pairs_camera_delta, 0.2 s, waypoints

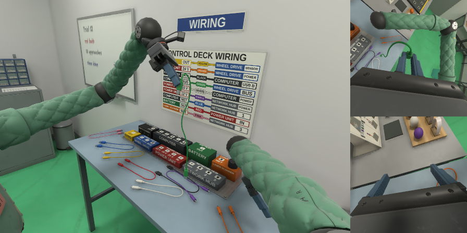R 329 287 610, 48 84 -27, -73 21 -65, 110. L 7 -103 571, 46 86 -22, -36 -5 -93, 14. Base. Camera 587, 4 -94 -34

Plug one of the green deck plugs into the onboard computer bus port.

R: position x=+0 y=+0 z=+0 | L: position x=+16 y=+13 z=-14 rotation rx=+4.9 ry=+7.5 rz=-2.6 grip=-14 | base forward=+0 left=+0 turn_left=+0.0
